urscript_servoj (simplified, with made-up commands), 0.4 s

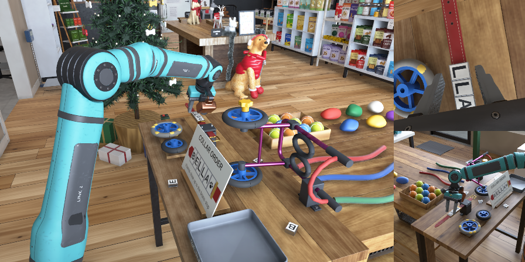R joints -48 17 88 26 67 119, 527 656 102, -20 38 -90, 97 21 -12, 48. Camera 378 -570 598, 11 89 -44, 99 -13 -1
servoj([-0.8422, 0.3051, 1.5391, 0.4491, 1.1645, 2.0713])
rq_move(144)

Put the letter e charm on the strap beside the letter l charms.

servoj([-0.8176, 0.1880, 1.5665, 0.3574, 1.2778, 2.1420])
rq_move(163)
